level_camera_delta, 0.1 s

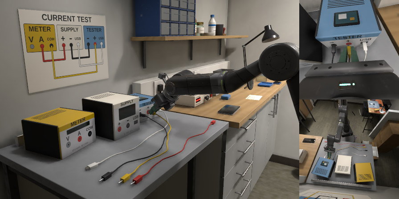R 10 319 1090, -53 68 50, 69 0 73, 11. Camera 369, 0 24 97, 100 2 0

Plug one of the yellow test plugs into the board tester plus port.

R493500507500500500489
